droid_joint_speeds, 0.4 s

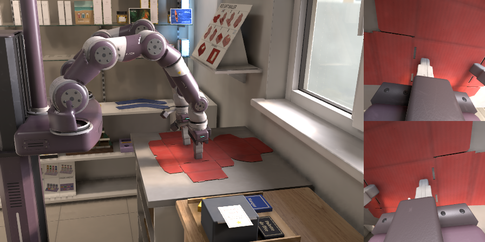R joints -13 40 32 75 15 29 -5, 506 -57 18, 6 14 -99, 10 -99 -13, 0. L joints -10 44 18 92 19 21 -3, 493 91 18, 8 -13 -99, 8 -99 14, 0. Torso joints 687. Base. Camera 178 -1361 598, 19 93 -31, 98 -20 1

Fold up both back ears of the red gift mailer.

[0.01, 0.05, -0.01, -0.04, 0.00, 0.00, -0.01, 1.00, 0.00, 0.04, 0.01, -0.03, 0.01, -0.01, -0.01, 1.00, -0.001, 0.000, 0.000, 0.000]
